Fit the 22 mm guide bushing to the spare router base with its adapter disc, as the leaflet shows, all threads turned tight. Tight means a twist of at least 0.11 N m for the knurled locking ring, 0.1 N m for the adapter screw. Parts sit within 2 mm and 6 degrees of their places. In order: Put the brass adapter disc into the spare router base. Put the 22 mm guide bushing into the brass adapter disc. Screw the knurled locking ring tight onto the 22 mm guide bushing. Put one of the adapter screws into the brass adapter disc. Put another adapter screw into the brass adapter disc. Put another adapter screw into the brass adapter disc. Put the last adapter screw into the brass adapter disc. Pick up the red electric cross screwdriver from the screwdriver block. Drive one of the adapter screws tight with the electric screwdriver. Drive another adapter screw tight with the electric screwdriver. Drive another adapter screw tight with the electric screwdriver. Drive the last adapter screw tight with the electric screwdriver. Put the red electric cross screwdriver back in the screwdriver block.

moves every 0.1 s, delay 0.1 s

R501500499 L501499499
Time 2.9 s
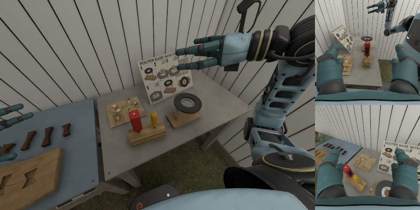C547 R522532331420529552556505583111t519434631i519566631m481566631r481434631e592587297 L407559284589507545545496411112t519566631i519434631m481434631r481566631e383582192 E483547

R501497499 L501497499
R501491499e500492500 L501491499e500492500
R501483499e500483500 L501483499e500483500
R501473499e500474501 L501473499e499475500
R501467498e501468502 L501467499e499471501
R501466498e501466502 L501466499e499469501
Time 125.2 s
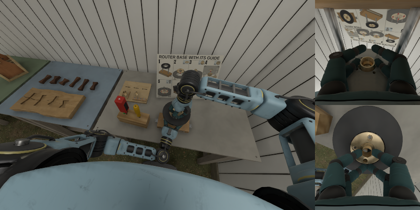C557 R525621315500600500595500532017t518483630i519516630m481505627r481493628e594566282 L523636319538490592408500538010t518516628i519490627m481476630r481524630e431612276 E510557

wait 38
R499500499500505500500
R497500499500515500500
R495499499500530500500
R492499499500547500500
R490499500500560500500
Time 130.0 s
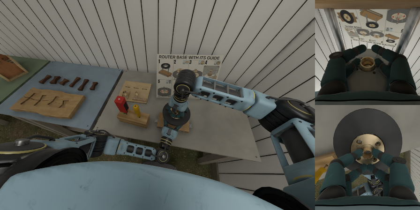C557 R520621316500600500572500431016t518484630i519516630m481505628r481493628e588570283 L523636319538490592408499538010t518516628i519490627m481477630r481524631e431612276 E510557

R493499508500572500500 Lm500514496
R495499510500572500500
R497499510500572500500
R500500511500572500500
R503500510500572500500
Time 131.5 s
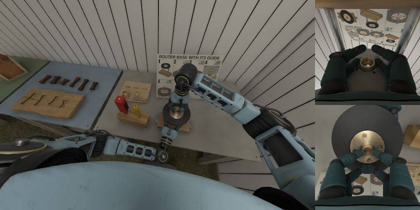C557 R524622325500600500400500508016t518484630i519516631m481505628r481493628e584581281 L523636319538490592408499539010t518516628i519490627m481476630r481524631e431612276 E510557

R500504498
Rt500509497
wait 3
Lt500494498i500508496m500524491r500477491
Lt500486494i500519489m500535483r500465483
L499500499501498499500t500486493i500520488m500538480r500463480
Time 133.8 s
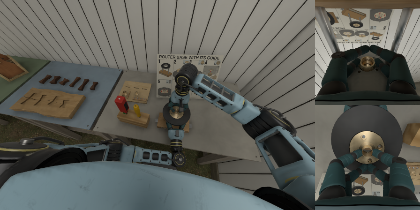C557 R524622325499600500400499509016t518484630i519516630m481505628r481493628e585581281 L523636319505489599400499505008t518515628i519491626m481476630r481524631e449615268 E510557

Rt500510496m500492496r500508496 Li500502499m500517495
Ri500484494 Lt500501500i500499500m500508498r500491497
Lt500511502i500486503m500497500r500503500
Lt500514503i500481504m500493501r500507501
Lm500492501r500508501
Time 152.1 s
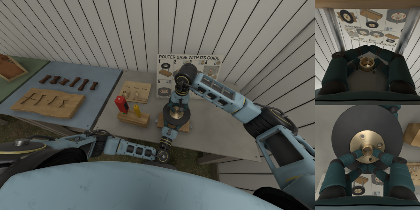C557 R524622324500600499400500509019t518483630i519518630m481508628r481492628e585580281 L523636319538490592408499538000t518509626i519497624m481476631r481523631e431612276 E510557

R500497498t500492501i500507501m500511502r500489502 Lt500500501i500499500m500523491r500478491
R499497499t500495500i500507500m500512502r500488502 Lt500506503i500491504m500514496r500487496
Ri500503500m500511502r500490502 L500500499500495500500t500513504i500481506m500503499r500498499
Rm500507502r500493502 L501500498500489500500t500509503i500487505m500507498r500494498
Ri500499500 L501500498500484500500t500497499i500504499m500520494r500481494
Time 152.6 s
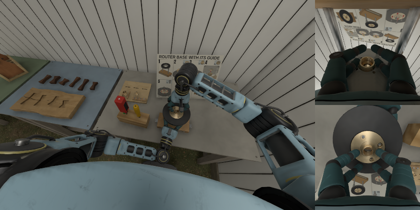C557 R524621324501600500400501509031t518476631i519524631m481521630r481480630e585580281 L523636319535490593406499535019t518519629i519484629m481475631r481524631e433613275 E510557

Rm500502501 L502499498500482500500t500485494i500521490m500531487r500470487
L502499498500482500500i500522489m500531486r500469486
Rm500501500r500499500 L501499498500483500500i500513493
L501500498500485500500t500498499i500504498m500527489r500472488
L500500498500487500500t500504502i500495503m500518494r500482494
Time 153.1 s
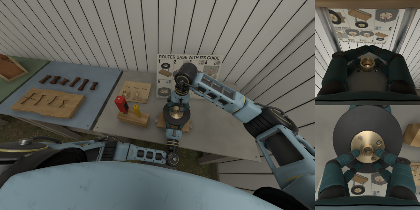C557 R524621324501600500400501508031t518476630i519524631m481523631r481477631e585580281 L523636319512490599401499512000t518509626i519497624m481477630r481523631e444615269 E510557

Lt500511504i500485506m500508499r500492498
L500499498500495500500t500513504i500481506m500502500r500497499
Lt500503501i500494502m500513496r500487496
Lt500490496i500513494m500525490r500475490
Lt500483493i500523489m500531486r500469486
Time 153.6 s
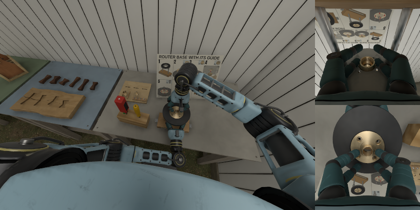C557 R524621324501600500400501508031t518476630i519524631m481523631r481477631e585580281 L523636319505490599400499505013t518516629i519487628m481476631r481524631e448615267 E510557

Lt500488494
Lt500495498i500509496
Lt500500501i500502499m500525490r500475490
Lt500506503i500492503m500515495r500485495
Lt500512504i500483506m500505499r500495499
Lt500512504i500482506m500503500r500497500
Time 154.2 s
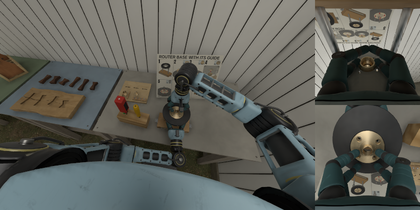C557 R524621324501600500400501508031t518476630i519524631m481523631r481477631e585580281 L523636319505490599400499505002t518512627i519494625m481476630r481524631e448615267 E510557

Lt500501500i500498501m500514496r500486496
Lt500488496i500516493m500527490r500474490
Lt500483493i500524489m500531486r500469486
Lt500488495i500518491
Lt500495498i500508496
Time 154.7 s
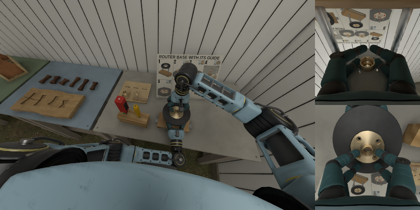C557 R524621324501600500400501508031t518476630i519524631m481523631r481477631e585580281 L523636319505490599400499505000t518508626i519497623m481477631r481523631e448615267 E510557

Lt500501501i500499501m500522492r500478492
Lt500508503i500489504m500512496r500488496
Lt500514504i500481506m500502499r500498499
Lt500509502i500488504m500508498r500492498
Lt500496498i500505498m500520493r500479493
L499500499t501484493i500522489m500531486r500469486
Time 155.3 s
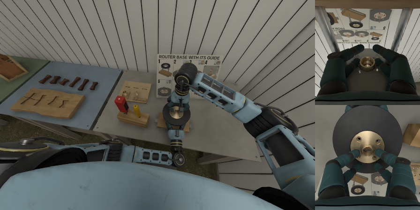C557 R524621324501600500400501508031t518476631i519524631m481523631r481477631e585580281 L523635319505490599400499505021t518520629i519483629m481476631r481524631e448615267 E510557

Li500521490r500469486
Lt500492497i500513494
Lt500499500i500502499m500527489r500474489
Lt500505502i500493503m500517494r500483494
Lt500511504i500484506m500507498r500493498
Lt500513504i500482506m500503499r500498499
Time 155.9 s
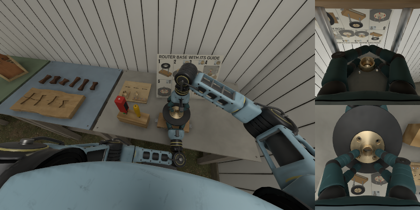C557 R524621324501600500400501508031t518476631i519524631m481523631r481477631e585580281 L523636319505490599400499505001t519511626i519494624m481476630r481523631e448615267 E510557

Lt500502501i500497502m500515496r500486496
Lt500489496i500515494m500527490r500474490
Lt500483493i500523489m500531486r500469486
Lt500488495i500518491m500531487
Lt500495499i500508496
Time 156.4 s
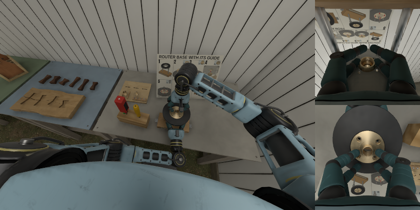C557 R524621324501600500400501508031t518476631i519524631m481523631r481477631e585580281 L523636319505490599400499505000t519509625i519497624m481476630r481523630e448615267 E510557

Lt500500501i500501500m500524491r500476491
Rt501506500i500494500m500493500r500507500 Lt500504502i500496502m500520493r500481493
R500499498t501502501i500499500m500498500r500502500 Lt500508502i500491503m500514496r500487496
Rt500504499i500492498m500492498r500508498 L499499498500501499500t500514503i500482505m500503499r500497499
R500500498t500504500i500496500m500495500r500505500 L499499499500507499500t500516504i500478506m500497501r500504501
L498499499500513500500t500511503m500496501r500505501
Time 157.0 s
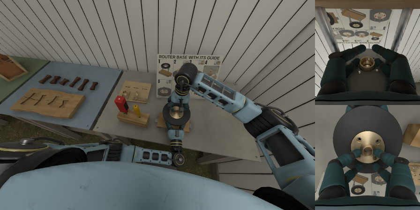C557 R524621324500600500400500508021t518481630i519519630m481517630r481483630e585580281 L523636319506490599400500506024t519522630i519482629m481475631r481525631e447615268 E510557

Rt500503501i500502501m500497501r500503501 L497499500501518500500i500490502
Rt500499500i500500501m500499500r500501500 L497499500501521500500m500498500
R499502499t500505498i500491497m500492497r500508497 L497499500500522500500r500501500
R499504499t500511496i500482493m500484493r500516493 L497499499500520500500
R500506499t500514494i500477490m500480490r500520490 L497500499500515500500
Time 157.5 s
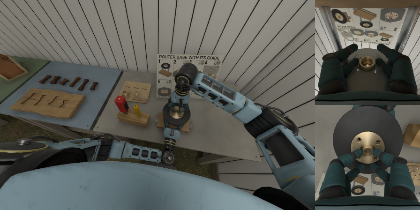C557 R524622324500600500400501508017t519484630i519517630m481509629r481491629e585580281 L523635319532490594405500532039t519527631i519472631m481472631r481528631e434614274 E510557

R500506498i500479491m500486492r500515492
R500506498t500514494i500479491m500487493 Lm500501500
Rt500514495m500488494
hold
hold
Lt500492500i500507501m500508500r500492500
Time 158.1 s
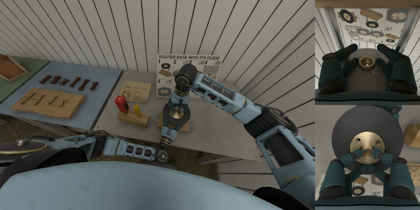C557 R524622324500600499400500509016t518484630i519516630m481506627r481494627e585580281 L523636319539490592408500539039t519527631i519472631m481472631r481528631e431612276 E510557

L500499500500499500500t500488500i500512501m500513500r500487500
Lt500488500i500512500m500501500r500487500
L500499500500498500500t500498499i500505498m500508498r500494498
L500499500500494500500t500489494i500520490m500527489r500475489
L502499499500489500500t500477486i500536476m500546473r500458473e519504494
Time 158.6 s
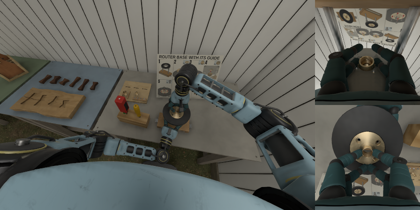C557 R524622325500600499400500509016t518484630i519516630m481506627r481494627e585580282 L523635319537490593407500537013t519515630i519486629m481474632r481522632e432613275 E510557

L502500499500484500500t500470479i500542464m500555457r500449458
L502500498500482500500t500478485i500530474
L501500498500482500500t500484490i500522482m500549467r500454466
L501500498500483500500t500490493i500515489m500542475r500459474
L501500498500485500500t500496497i500507495m500535483r500466482
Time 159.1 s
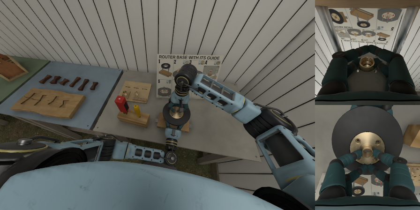C557 R524622324500600499400500508016t518484630i519516630m481506627r481494627e585580282 L523636319516490598401500516000t519507625i519498623m481477631r481522632e442615271 E510557

L501499498500487500500t500502500i500499499m500527489r500474488
L500499498500491500500t500507503i500490504m500517495r500483494
Lt500513505i500482507m500507499r500493498
Lt500506503i500491504m500514496r500485495
L499500499t500487493i500517489m500536482r500463480
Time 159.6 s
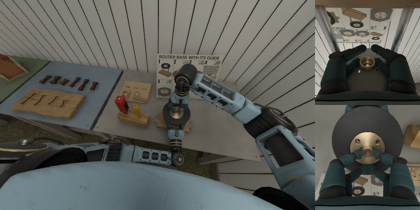C557 R524622324500600499400500508016t518484630i519516630m481506627r481494627e585580282 L523635319505490599400500505017t519518629i519485628m481476631r481523632e448615268 E510557

Lt500470481i500539469m500551463r500449461
Lt500472481i500537468m500553458r500448457
Lt500484490i500523482m500550464r500451463
Lt500489494i500515490m500545472r500456471
Lt500495497i500508495m500538480r500463479
R500504499i499480492 Lt500498499i500504497m500535483r500466482
R500502499 Lt500508503i500491503m500521492r500480491
R500500499 Lt500522506i500474508m500501499r500500498
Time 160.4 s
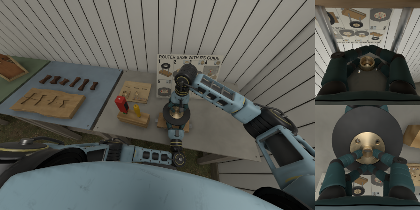C557 R524622324500600499400500508016t518484630i519516630m481506627r481494627e585580282 L523635319505490599400500505000t519510625i519496622m481476631r481523631e448615268 E510557

R500498499 Lt500526507i500468509m500493501r500508500
R500497499 Lt499519504m500492501r500509500
Ri499479492 Li500487502m500492500r500509500
Ri499478491 Lt500501500i500496501m500496500r500504500
Ri499478491 Lm500499500r500501500
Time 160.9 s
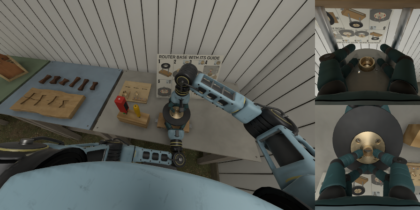C557 R524621324500600500400501508016t518485630i519517631m481506627r481494627e585580281 L523635319505490599400500505052t518534632i519467630m481468631r481532631e448615267 E510557

Ri499478491
Ri499478491 Lt500498499i500501500m500501500r500499500
Ri499478491
Rt501515493i499476489m500486492r500515492 L499500495499500500500t500490500i500510500m500511500r500490500
Rt501516493i499476488m500485492 L497502488497502500500t500489500i500511500m500512500r500488500
Ri499475488 L494503478495504500500t500489500i500511500m500512500r500488500
Ri499475488 L491503467495507500500t500495500i500508500m500501500r500496500
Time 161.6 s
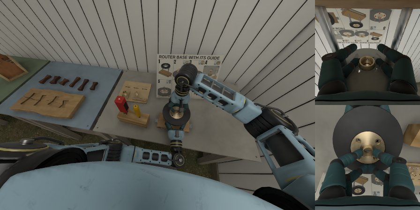C557 R524621324500600500400500508015t519485630i519517631m481506627r481495627e585580281 L522636317506492599400500506034t519524631i519474631m481474632r481524631e446616266 E510557

R499498498i499475488 L487503455495508501500t500498499i500504499m500508498r500495499
R499497498i499475489 L485501443t500492498i500511497m500515496r500488497
R500496498500501500500i499475489 L481501436499506501500t500491497i500511496m500516495r500487496e478504481
R500496499500504500500i499475488e498503499 L477501434500510503500t500499501i500501501m500502501r500499501e471502485
R501498499500506500500 L469502439500517507500t500499500i500502500m500502500r500498500e455497495
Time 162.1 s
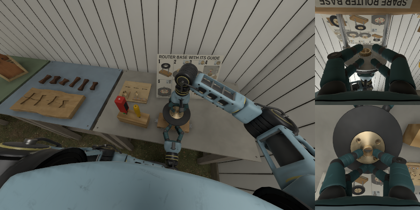C557 R524621324500600500400500509016t519485630i519517631m481505627r481495627e585580281 L518637298515497599401499515011t519514629i519487628m481489628r481511629e437618260 E510557

R500500499 L461504448499524511500t500494498i500511496m500510496r500490496e437489507
R500501499 L451506458498529514500t500499500i500501500m500501500r500498500e425478517
R499501499 L442509466497530517500t500503502i500496502m500494502r500506502e419467522
L435510474496528519500e419455523
L431509483496524520500
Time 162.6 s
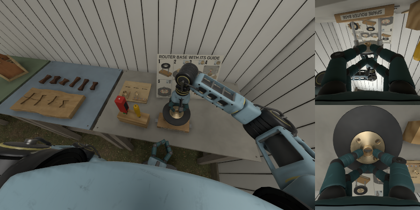C557 R524621324500600500401500514015t519485630i519517631m481505627r481495627e585581281 L502639280547505588413485547011t519515630i519487629m481488630r481512630e409609265 E510557

L428507492496520520500r500503501
L427505502497517520500
L427504511498514521500
L429503519500512522500
L431504527501511523500
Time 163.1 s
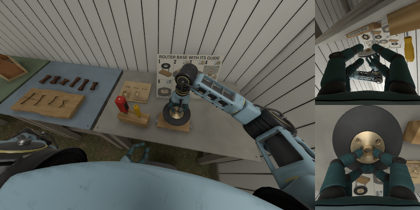C557 R524621324500600500401500514015t519485630i519517631m481505627r481495627e585581281 L474643278564526572435467569016t519516631i519484631m481484631r481516631e383582269 E510557

L434503533501509523500
L436503539501508524500
L438501543501506524500
L440498546500505524500
L442494548499504523500
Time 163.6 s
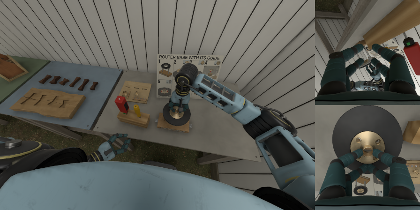C557 R524621324500600500401501514015t519485630i519517631m481505627r481495627e585581281 L449644293562545565458449575016t519517631i519484631m481484631r481516631e372554259 E510557

L446489550498503522500
L451484552497503520500
L458480553495503518500
L466477555493504516500
Re499500501 L475475555491505515500e502488503
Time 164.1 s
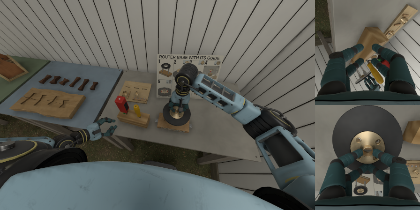C557 R524621324501600500401501514015t519485630i519517631m481505627r481495627e585581281 L430640313550563560478443579016t519517631i519484631m481484631r481516631e372541250 E510557

L485476556489506513500e502494516
L493479556487507511500e501506525
L502482558486508510500
L510486559485508510500
L517491560485508512500
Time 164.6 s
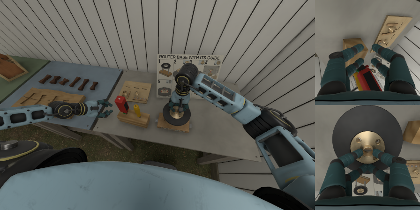C557 R524621324501600500401501514015t519485630i519517631m481505627r481495627e585581281 L425633335543579543494454589016t519517631i519484631m481484631r481516631e372545259 E510557

L525497560485506513500
Rt499515494 L534502558485505514500
L544507553486504515500
L554510544486503515500
L563513535487503514500
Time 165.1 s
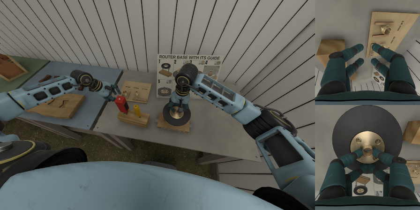C557 R524621324501600500401501514015t518485630i519516631m481505627r481495627e585581280 L436633358532592522509474596016t519517631i519484631m481484631r481516631e384568283 E510557

L569515525488503513500
Rt500514495i500478490m500487494r500513494 L573517515489503512500
Rt500509497i500486494m500494498r500506498 L574518504490503511500
Rt501506498i500489496m500498499r500502499 L570519496491503509500
L562518492493502507500
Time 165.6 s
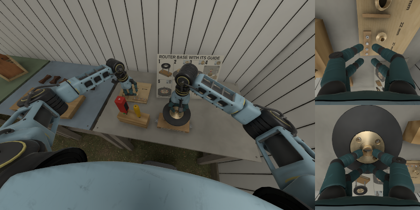C557 R524621324501600500401501514016t518484631i519516631m481506628r481494628e585581280 L462640365518598504515493599016t519517631i519484631m481484631r481516631e410577302 E510557

L547519493495501505500
Rt500507498 L529521495497501503500
L514520497
L505514498
hold
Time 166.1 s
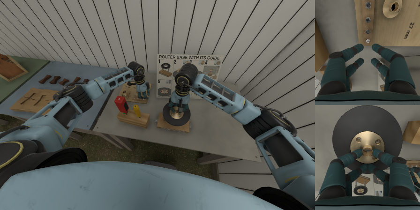C557 R524621324500600500401501514017t519484631i519517631m481507628r481494628e585581280 L477648364512599498517500599016t519517631i519484631m481484631r481516631e422580306 E510557

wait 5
R501499498 L500499498
hold
hold
L500499498
hold
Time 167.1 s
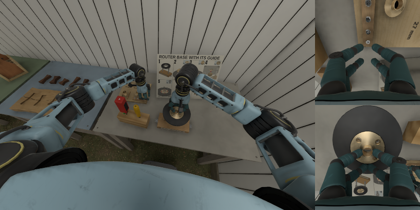C557 R524621324500600500401501514017t519484631i519517631m481507628r481494628e585581280 L477649364512599498517500599016t519517631i519484631m481484631r481516631e422581306 E510557

hold
R501497498
R501496499
R500496499500497500500
R499497499500494500500
R499499499
R500501499
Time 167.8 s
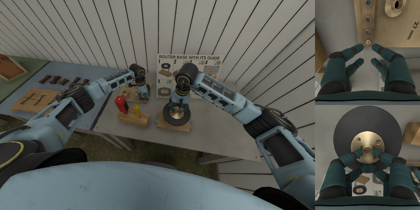C557 R524621324501600500400501510017t519484631i519517631m481507628r481494628e585581280 L477649364512599498517500599016t519517631i519484631m481484631r481516631e422581306 E510557

hold
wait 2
R500498498
R500496498
R500496498500497500500
R499497499500495500500
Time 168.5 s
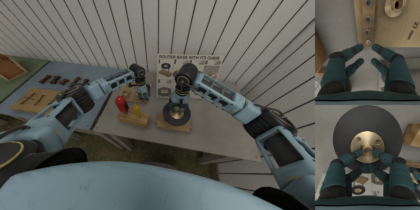C557 R524621324501600500400501508017t519484631i519517631m481507628r481494628e585581280 L477649364512599498517500599016t519517631i519484631m481484631r481516631e422581306 E510557

R499499499
R500501499
hold
hold
hold
